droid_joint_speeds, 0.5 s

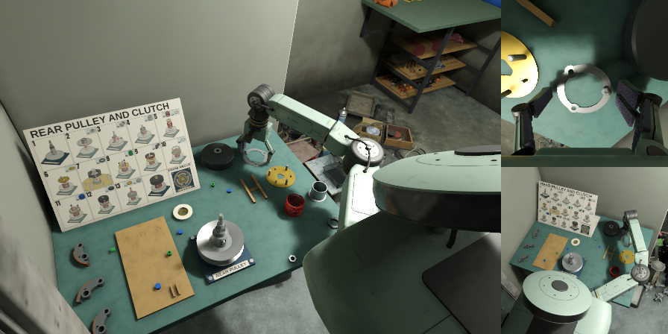R joints 50 97 -86 79 -84 95 -93, 810 -107 866, 0 0 -100, 84 54 0, 103. Torso joints 611. Base. Camera 51 379 1699, 60 -37 -71, -46 -88 7

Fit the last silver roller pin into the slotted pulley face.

[0.24, 0.13, 0.13, 0.57, 0.22, -0.04, 1.62, 0.55, 0.000, 0.000, 0.000, 0.000]
